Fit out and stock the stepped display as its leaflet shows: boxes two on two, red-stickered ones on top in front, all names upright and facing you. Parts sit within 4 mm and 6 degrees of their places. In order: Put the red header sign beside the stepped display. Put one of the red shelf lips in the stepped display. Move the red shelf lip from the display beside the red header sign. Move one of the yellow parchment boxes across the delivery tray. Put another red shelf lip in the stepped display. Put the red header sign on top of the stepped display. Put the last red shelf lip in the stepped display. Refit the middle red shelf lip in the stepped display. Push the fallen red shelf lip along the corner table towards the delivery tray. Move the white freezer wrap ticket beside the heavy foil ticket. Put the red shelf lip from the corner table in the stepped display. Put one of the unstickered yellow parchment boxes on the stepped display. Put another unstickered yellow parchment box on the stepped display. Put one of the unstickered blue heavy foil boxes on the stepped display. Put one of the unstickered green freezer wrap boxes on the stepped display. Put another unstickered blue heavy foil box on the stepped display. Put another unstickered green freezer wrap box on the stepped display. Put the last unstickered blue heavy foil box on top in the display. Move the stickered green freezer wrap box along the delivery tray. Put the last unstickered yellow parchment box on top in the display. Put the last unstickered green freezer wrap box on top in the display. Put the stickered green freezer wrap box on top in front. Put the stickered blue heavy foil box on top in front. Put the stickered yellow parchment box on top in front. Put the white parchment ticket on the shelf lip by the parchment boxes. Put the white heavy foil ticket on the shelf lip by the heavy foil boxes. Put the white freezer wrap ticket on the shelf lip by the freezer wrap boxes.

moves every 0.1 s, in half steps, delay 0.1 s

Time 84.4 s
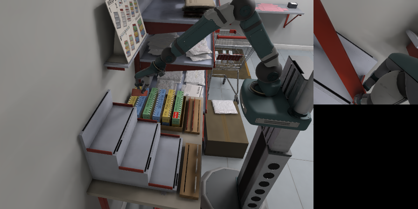C538 R474658472486598484403490523000t516538624i516553626m506544569e583561476

R448470402483500505500
R450482405484500503500
R454492417486500503500
R465508439490500502500
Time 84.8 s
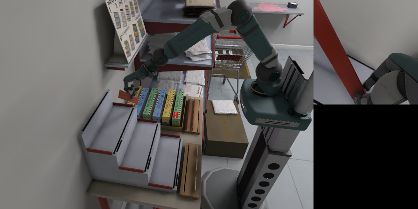C538 R463653452484595473403491524000t516538624i516553626m506544569e577566470

R475520464494500501500
R487518486
R497508494498500502500
R502500500
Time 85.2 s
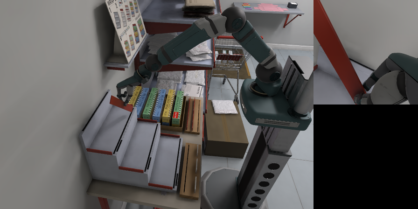C538 R459656446484594470404492525000t516538624i516553626m506544569e573569468

R502498500
hold
hold
R516494497500500498500
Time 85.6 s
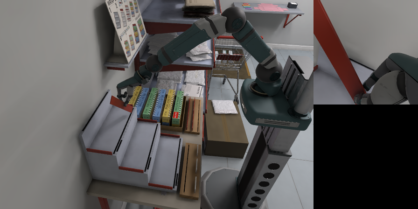C538 R459656446483594469404491525000t516538624i516553626m506544569e574569468

R537490493499498496500
R561498487501498492500
R578514484501496486500
R590534482502496479500
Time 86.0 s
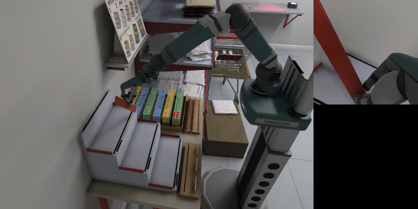C538 R468655444487594469403495524000t516538624i516553626m506544569e580563468

R596548480502496475500
R598556480503496473500
R598558482504494475500t500504499i501496499
R597562484504494475500
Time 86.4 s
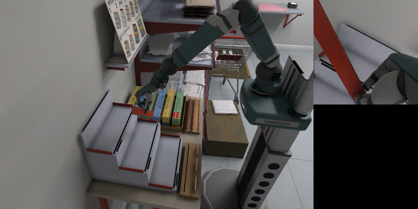C538 R488665440504596471403510521000t516538624i516553626m506544569e585560466

R595564487504496475500
R594566491504496477500
R594566491504494479500
R594568493504494479500
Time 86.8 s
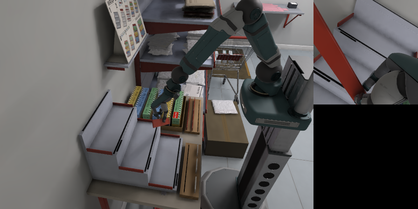C538 R509679438520594474405525518000t515538624i517553626m506544569e586559464

R593570497504494479500
R591572500505494481500
R590572502505494483500
R590572504504494487500
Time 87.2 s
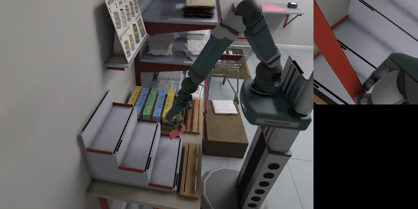C538 R528694438534592478409537516000t515538624i517553626m506544569e584562461

R591574506504494489500
R591574508503494491500
R590574512503494493500
R588574514501494496500
